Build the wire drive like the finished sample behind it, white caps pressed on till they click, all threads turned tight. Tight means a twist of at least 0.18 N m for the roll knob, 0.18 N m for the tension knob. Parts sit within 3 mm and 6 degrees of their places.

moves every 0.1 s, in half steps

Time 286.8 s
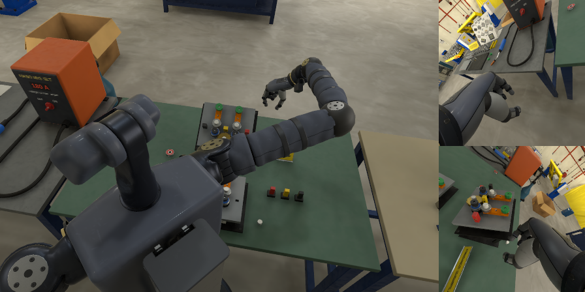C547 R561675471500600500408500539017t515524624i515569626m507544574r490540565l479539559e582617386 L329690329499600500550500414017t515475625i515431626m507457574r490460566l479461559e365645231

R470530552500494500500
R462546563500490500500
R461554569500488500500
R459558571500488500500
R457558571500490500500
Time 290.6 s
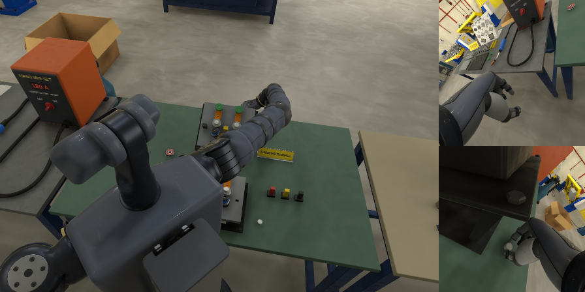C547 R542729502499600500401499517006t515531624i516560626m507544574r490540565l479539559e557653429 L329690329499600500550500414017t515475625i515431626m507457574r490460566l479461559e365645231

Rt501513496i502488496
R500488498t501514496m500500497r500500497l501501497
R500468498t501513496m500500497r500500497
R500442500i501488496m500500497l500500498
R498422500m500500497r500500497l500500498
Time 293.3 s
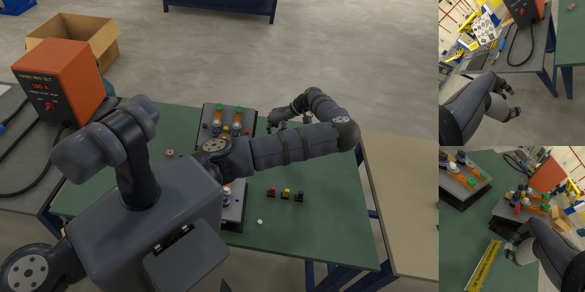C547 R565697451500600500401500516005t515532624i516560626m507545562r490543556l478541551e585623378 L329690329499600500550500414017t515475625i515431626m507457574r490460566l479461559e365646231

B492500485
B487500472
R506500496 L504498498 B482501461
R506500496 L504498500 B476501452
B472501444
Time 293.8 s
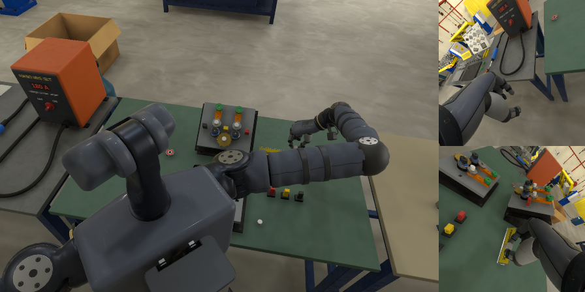C547 R588698431500600500404500529005t515532624i516560626m507545562r490543556l478541551e596623359 L338690340500600500539500408017t515475625i515431626m507457574r490460566l479461559e361645238

B468502437
R502498498 L500500500 B465502429
B463503425
B462503422
R500500498 B461503420
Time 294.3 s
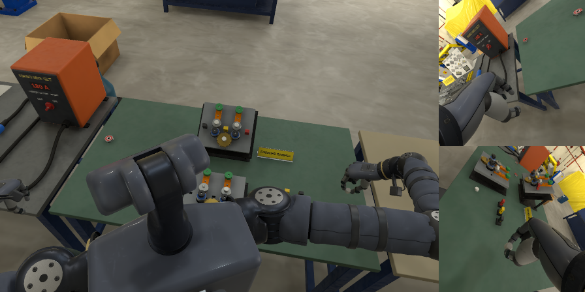C547 R626697379500600500416500554005t515532624i516560626m507545562r490543556l478541551e613623309 L360690361500600500512500401017t515475625i515431626m507457574r490460566l479461559e354645255

B461503422
R498498498 B461503423
B463503427
B466502431
B469502438
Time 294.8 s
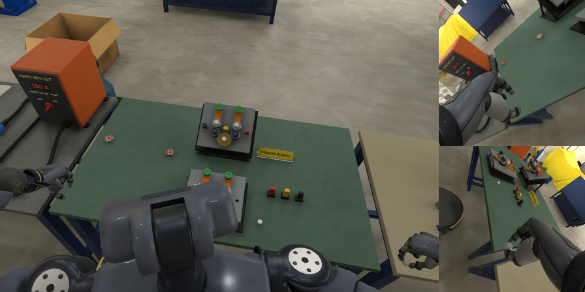C547 R647697318500600500434500575005t515532624i516560626m507545562r490543556l478541551e616623253 L387690373500600500484500401017t515475625i515431626m507457574r490460566l479461559e353645274

B473502445
B477501454
R498500504 L498500500 B482501465
B487501475
B493501485
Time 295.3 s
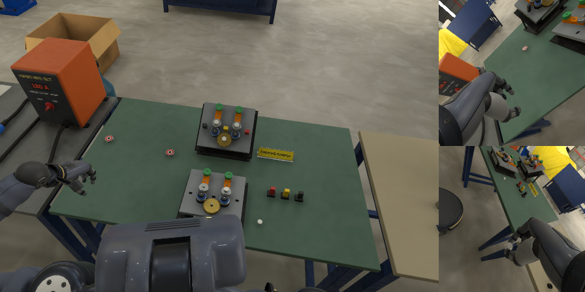C547 R652697286500600500445500583005t515532624i516560626m507545562r490543556l478541551e611623222 L401689376500600501471500404017t515475625i515431626m507457574r490460566l479461559e354645284

R500500506 L498502502
hold
hold
hold
hold
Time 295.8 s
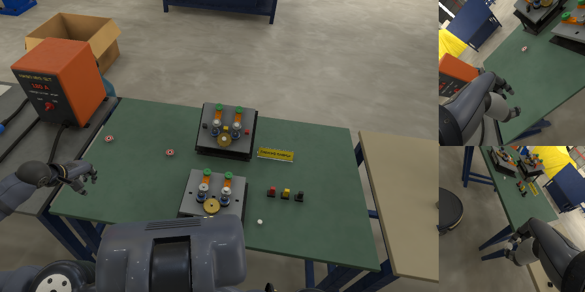C547 R652697286500600500445500584005t515532624i516560626m507545562r490543556l478541551e611623221 L401690376500600500471500404017t515475625i515431626m507457574r490460566l479461559e354645284

hold
hold
hold
R483500515 B500500500
R466500532
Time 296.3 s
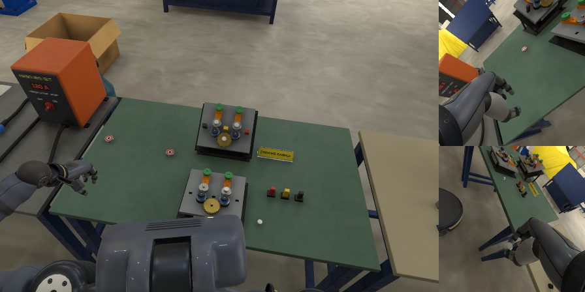C547 R649698288500600500445500584005t515532624i516560626m507545562r490543556l478541551e611623221 L402690376500600500470500404017t515475625i515431626m507457574r490460566l479461559e354645284

R449500550
R438500561
R429500571
R421500576500498500500
R419500578
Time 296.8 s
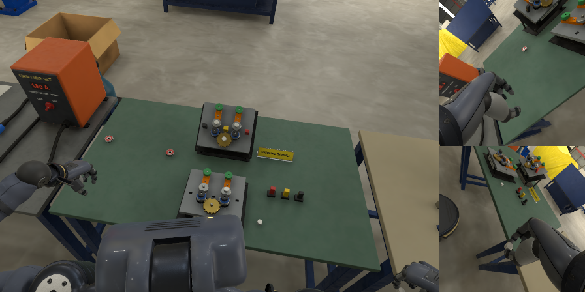C547 R634698304500600499445501583005t515532624i516560626m507545562r490543556l478541551e612620223 L401690376500600500470500404017t515475625i515431626m507457574r490460566l479461559e354645284

R417500576e518486533
R417500576
R415500574
R415498574
R415500572502498500500
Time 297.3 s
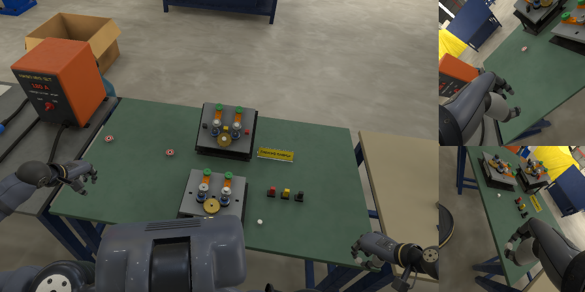C547 R609697326500600499444501583005t515532624i516560626m507545562r490543556l478541551e618618234 L401690376500600500470500404017t515475625i515431626m507457574r490460566l479461559e354646284

R415500572
R413500570
R411500569
R409500567
R408500565500500502500
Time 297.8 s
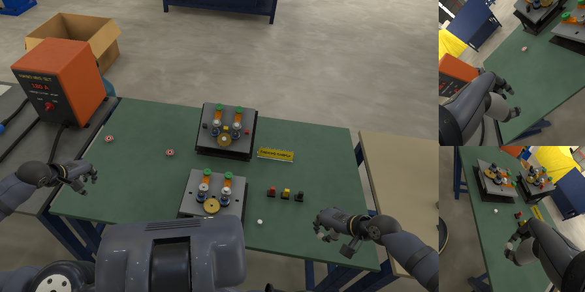C547 R588698343501600500443501582005t515532624i516560626m507545562r490543556l478541551e627625253 L401690376500600501470500404017t515475625i515431626m507457574r490460566l479461559e354646284

R408500565t500511497
R406500563
R406498561502500500500
R404498559
R404500559e469592621
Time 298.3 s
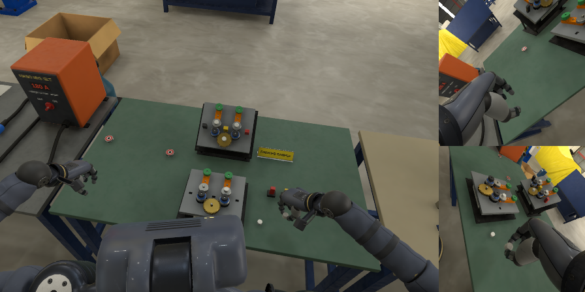C547 R560698361500600500443500582005t514532624i516559626m507545562r490543556l478541551e629655280 L402690376500600501470500404017t515475625i515431626m507457574r490460566l479461559e354646284

R402500555e456578619
R400500553502498500500e446566616
R399500551
R399500551
R399500549
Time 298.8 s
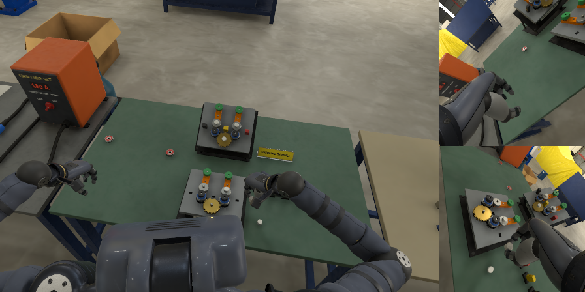C547 R533698375500600500442500582005t514532624i516559626m507545562r490543556l478541551e614671311 L401690376500600500470500404017t515475625i515431626m507457574r490460566l479461559e354646284

R399500547500498500500
R397500545t502512496i502487495
R397500545
R399500545
R405502543
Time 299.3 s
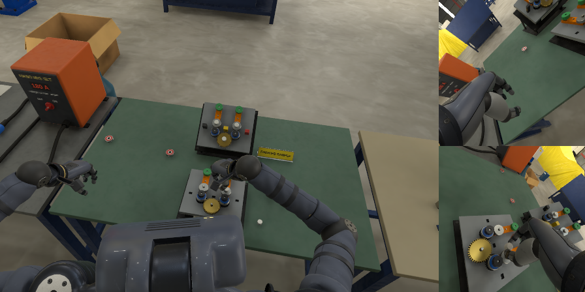C547 R506698388500600499441501581005t515532624i516559625m507545562r490543556l478541551e591676333 L401690376500600500470500404017t515475625i515431626m507457574r490460566l479461559e354646284

R416510536
R432518529
R461528517
R486532507
R500524500
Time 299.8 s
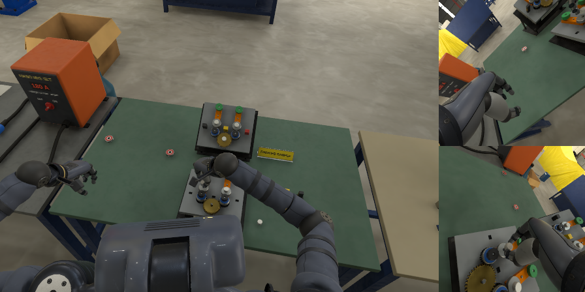C547 R494704393500600500441501581005t515532624i516559625m507545562r490543556l478541551e577678339 L401690376500600500470500404017t515475625i515431626m507457574r490460566l479461559e354646284

hold
hold
hold
R502502500500498502500
R504504500502498504500
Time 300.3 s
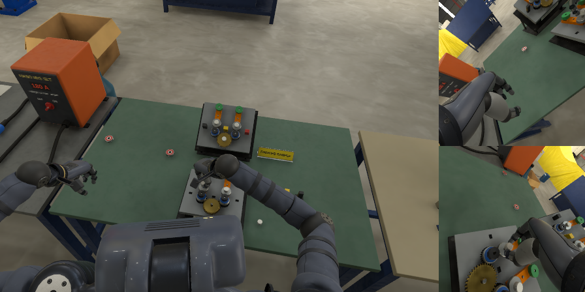C547 R494705393500600500441500581005t515532624i516559625m507545562r490543556l478541551e578679338 L401690376500600500470500404017t515475625i515431626m507457574r490460566l479461559e354646284

R504506500
R502506498
R500508498
R498510500
R500508500
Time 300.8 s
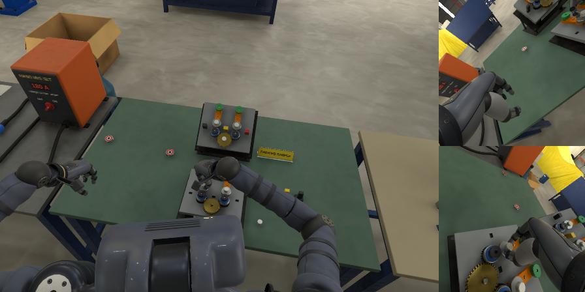C547 R494707393498600501441498581005t515532624i516559625m507545562r490543556l478541551e578680337 L401690376500600500470500404017t515475625i515431626m507457574r490460566l479461559e354646284

R500506500
R500504500
R500506500
hold
hold
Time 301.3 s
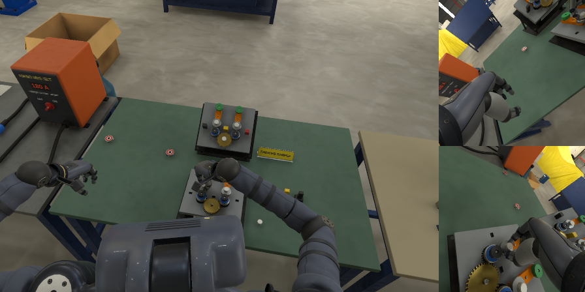C547 R494708393498600501441498581005t515532624i516558625m507545562r490543556l478541551e578681337 L401690376500600500470500404017t515475625i515431626m507457574r490460566l479461559e354646284

hold
Rt501506498i501494498
Rt499500500i500499500
Rt500499500i500501500
Rt500498500i500503500
Rt500497500i499504500
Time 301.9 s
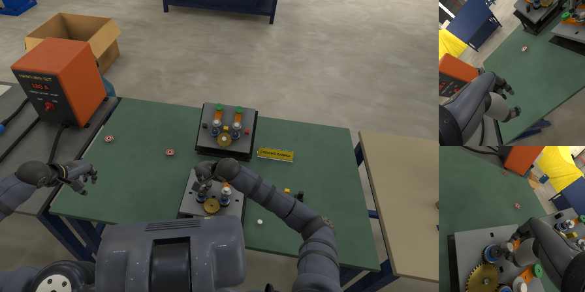C547 R494708393498600501441498581009t515529624i516561625m507545562r490543556l478541551e578681337 L401690376500600500470500404017t515475625i515431626m507457574r490460566l479461559e354646284

Rt500496500
Rt500498500i499504500m500500501
Ri500503500m500500502r500499502l500499504
Ri500503500m499499507r500498506l500499503
Rm499499505r500499504l501497504
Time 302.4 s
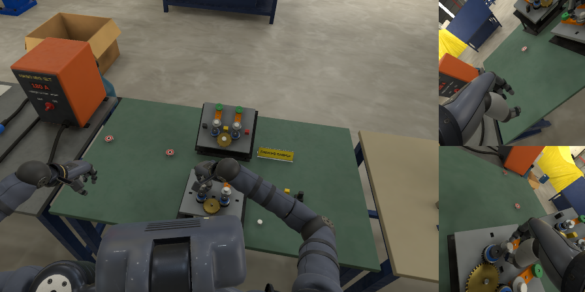C547 R494708393498600501441498581014t514527624i515567625m506544567r490541560l478540554e578681337 L401690376500600500470500404017t515475625i515431626m507457574r490460566l479461559e354646284

R500490500m500499507r500497504l501499504
R500472500498500498500m500500505r500498504l501499504e499478512
R494468504m500500505l500501503
R487480517500500498500l500500502
R485496521r500501501
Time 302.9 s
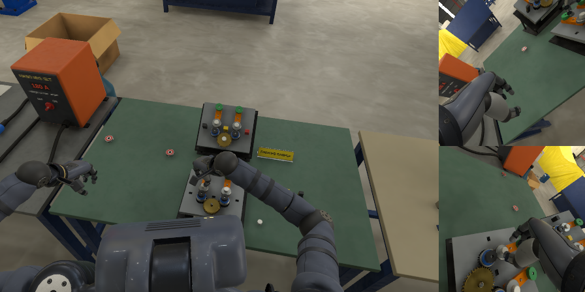C547 R493703395500600500441500581014t515527624i515567625m506543574r490539564l478539559e577677340 L401690376500600500470500404017t515475625i515431626m507457574r490460566l479461559e354645284

R489500517r500501501
R495504508r500501501
R498510502
R500516500r500500501
R500516500
